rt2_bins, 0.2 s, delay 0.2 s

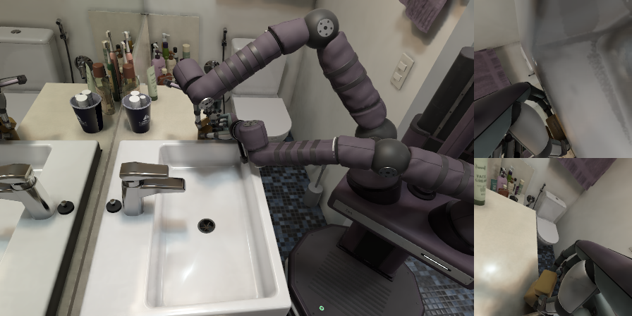R 256 -706 90, 0 3 -100, -97 -22 0, 26, tips 15 11 139, 15 69 141, 7 35 72, -9 33 63, -23 33 57. L 250 -692 47, 30 -87 -39, 95 22 23, 44, tips 16 -7 140, 24 -66 141, 6 -64 141, -9 -36 57, -23 -36 52. Camera 920 -122 741, -62 -40 -68, -61 78 10

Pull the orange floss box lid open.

0 130 121 125 128 128 128 230 128 128 128 128 128 128 128 129 125 128 128 127 128 128 127 128 128 128 128 128 128 192 128 128 128 128 128 128 128 128 128 128 128 128 128 128 128
